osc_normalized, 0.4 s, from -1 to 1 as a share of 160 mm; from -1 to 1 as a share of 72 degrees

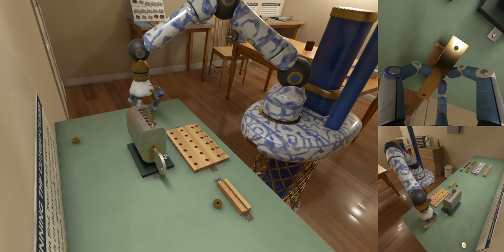R 533 -277 42, 0 1 -100, 100 -1 0, 28, tips 0 -28 133, 17 12 131, -15 11 131. Base. Camera 767 443 514, -44 -69 -58, -87 49 7

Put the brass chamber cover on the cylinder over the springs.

[0.044, 0.143, 0.524, 0.000, 0.000, 0.000, 0.82, 0.000, 0.000, 0.000, -0.013, 0.006, -0.006, 0.013, 0.007, -0.006, 0.000, 0.000, 0.000]
